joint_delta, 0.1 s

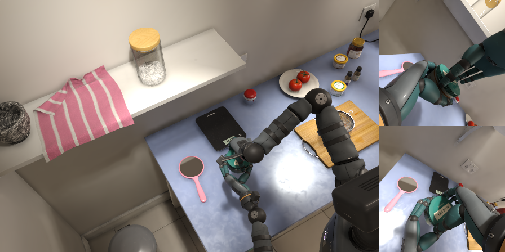R joints -47 132 45 117 77 -87 120, 435 -277 233, -1 0 -100, 51 -86 -1, 83, tips 7 0 125, 24 97 126, 5 100 125, -12 97 121, -28 94 107. L joints 33 -5 -67 80 -36 -18 154, 427 -288 202, 1 -100 0, -100 -1 1, 79, tips 14 -1 125, 21 -97 126, 4 -94 126, -12 -94 122, -27 -95 107. Torso joints 712. Camera 336 375 1351, 23 -54 -81, -95 -29 -7

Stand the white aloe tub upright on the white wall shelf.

R493516503482522484532485t514551494i495471501m499484500r501491501l500501499 L489494508501486493499485t504460496i499526501m500509499r500500500l500500500
